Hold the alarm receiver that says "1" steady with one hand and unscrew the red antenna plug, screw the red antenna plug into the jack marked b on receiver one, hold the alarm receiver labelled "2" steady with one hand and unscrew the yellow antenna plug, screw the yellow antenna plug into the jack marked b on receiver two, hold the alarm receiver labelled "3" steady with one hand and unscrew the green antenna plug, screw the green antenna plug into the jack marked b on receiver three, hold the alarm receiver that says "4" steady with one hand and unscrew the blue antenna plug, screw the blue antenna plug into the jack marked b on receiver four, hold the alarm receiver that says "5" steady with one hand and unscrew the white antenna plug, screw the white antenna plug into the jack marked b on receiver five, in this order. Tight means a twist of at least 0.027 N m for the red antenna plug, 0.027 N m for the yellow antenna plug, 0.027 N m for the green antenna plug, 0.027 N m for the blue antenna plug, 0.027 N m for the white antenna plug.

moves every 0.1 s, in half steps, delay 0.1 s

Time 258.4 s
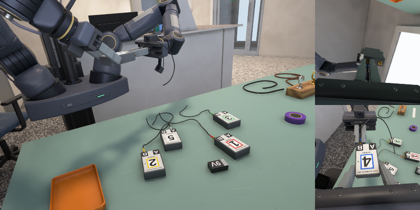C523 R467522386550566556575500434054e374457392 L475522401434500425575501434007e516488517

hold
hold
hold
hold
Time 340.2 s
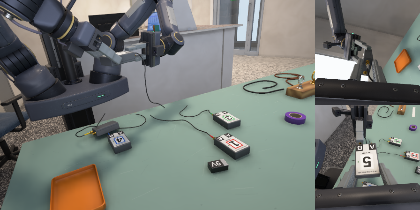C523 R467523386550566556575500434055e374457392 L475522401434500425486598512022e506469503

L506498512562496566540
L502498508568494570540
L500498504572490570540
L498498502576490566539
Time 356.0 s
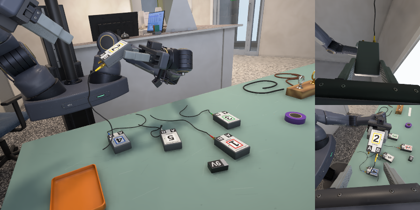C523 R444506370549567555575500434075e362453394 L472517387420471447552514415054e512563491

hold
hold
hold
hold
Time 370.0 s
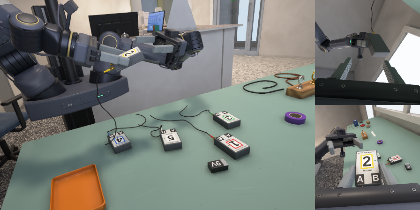C523 R480524386588542520514517402054e368454394 L491515404429495430562542434074e519542521

R536526500502550520500e540496516 L520498530554484528500
R518524504502530516500e544488530 L512498518534488520500
R514520502504522512500e556476560 L510498512526490518500
R516512502502522508500e560474576 L508498514524490516500
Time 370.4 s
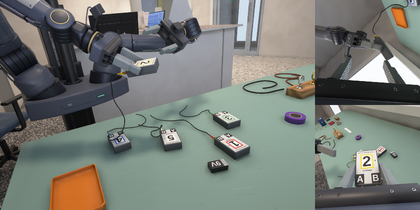C523 R488530387583555494481518404054e378451401 L496515410438509422558572462074e519527531

R516508500500524506500 L508498516524490516500
R514510498500524508500 L508496516526490516500
R518520496502532510500 L514496520536482526500
R524530492504542514500 L518496526546474536500
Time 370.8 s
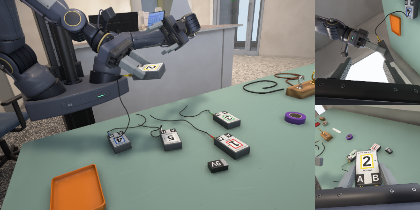C523 R492533386577560480463518409054e391448419 L498515413442516420549585482074e517515537

R526536492502550514500 L522496534552468544500
R524550480502560516500e604546608 L526496536560460554500
R520564466500566516500e602564576 L528496540564452562500
R504578444498566514500e596578534 L526496538560448566500
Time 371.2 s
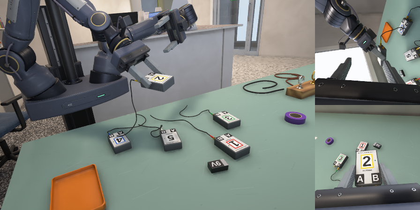C523 R497543383558569456430513430054e411456439 L504514420455532416515595528074e506491545

R490592428498562512500e590588504 L526496536558442570500
R476592418496550510500e576586488 L524496534550440570500
R468588418492538506500e564584486 L522494532544440568500
R468580426490530504500e556582492 L520496530540440566500
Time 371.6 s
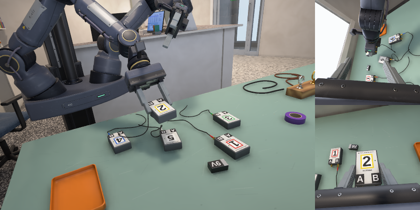C523 R495561368529571436407505464054e427473438 L510514428471547417452568556074e489467544

R474572440488524502500 L518496528534442562500
R478564454488520502500 L516496524528444556500
R482562466488514500500 L514496524526446552500
R490552480492508500500 L510496520520452546500
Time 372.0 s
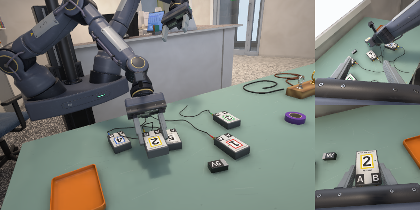C523 R490577356516566426402501480054e436489439 L515513433483557420411525537074e475452535

R492546488 L508496516516458540500e460466464
R494532492500502500500e508524482 L504498510508476522500
R494522494500502500500e502512480 L500498504502492506500
R498510498500502500500e502508488 L496498502
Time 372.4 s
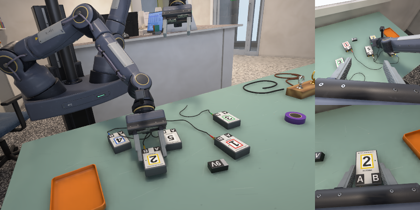C523 R489586353513564424401500483054e438496437 L517513436488561422401500515074e469447530

hold
hold
R496498500
hold
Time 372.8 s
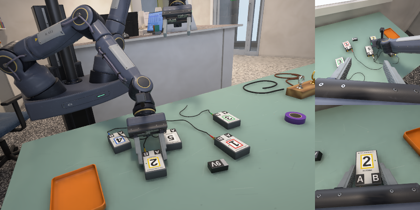C523 R489586353513564424401500484054e439496437 L517513436488561422401500515074e469447530

hold
L494496500
R496498500
hold
hold
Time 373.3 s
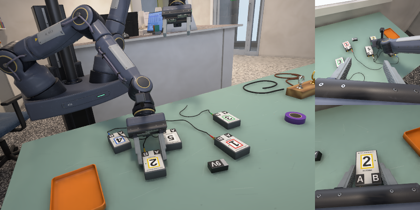C523 R489586353513564424401500484054e439496437 L516513436488561422401500515074e469447530

R498498500500500500520
hold
hold
hold
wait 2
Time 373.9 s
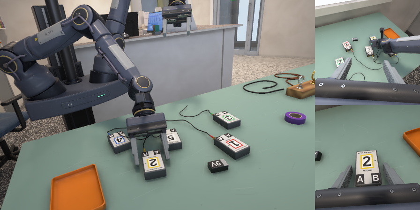C523 R489586353513564424401500484074e439496437 L516513436488561422401500515074e469447530

hold
R496482506
R494456514
R494428526
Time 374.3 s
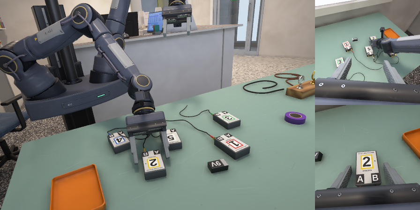C523 R489582354513564424401500484074e437493438 L517513436488561422401500515074e469447530

R492410534
R492404540
R490412542
R490420544e464444528
